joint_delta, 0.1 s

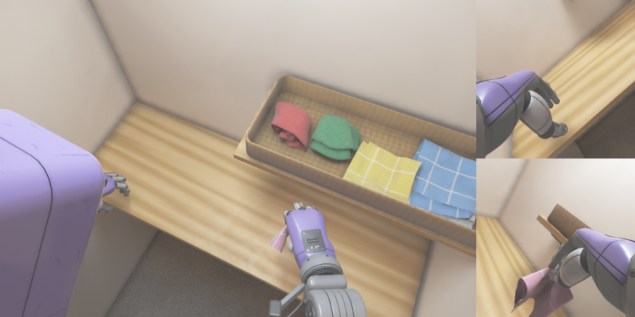R joints 17 28 10 137 53 -76 -8, 418 -179 1069, 35 23 -91, 77 49 42, 0, tips 16 42 122, 21 56 125, 4 55 124, -13 52 122. L joints -9 23 15 131 34 -64 -8, 348 273 896, 13 -3 -99, -97 20 -14, 39, tips 15 -20 124, 21 -74 125, 4 -74 126, -13 -75 122. Torso joints 505. Base. Camera 183 -213 1748, 42 26 -87, 44 -90 -5

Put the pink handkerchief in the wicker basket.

R527522556524486463570500t501510496i499492497m500498499r500500500 L500500500500500500500499t500500500i500500500m500500500r500500500 B500500500
